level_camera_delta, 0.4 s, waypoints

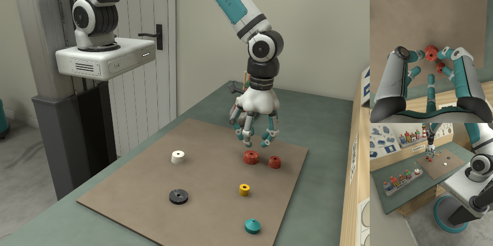R 197 385 690, 0 100 0, 96 0 -30, 53, tips 0 -35 147, 33 -11 147, 20 28 147, -21 28 147, -33 -10 147. Base. Camera 1292, 0 44 90, 100 -1 0

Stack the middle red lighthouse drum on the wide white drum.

R500546502500500500499t500500500i500501500m500499500r500500500l500500500 B500500500
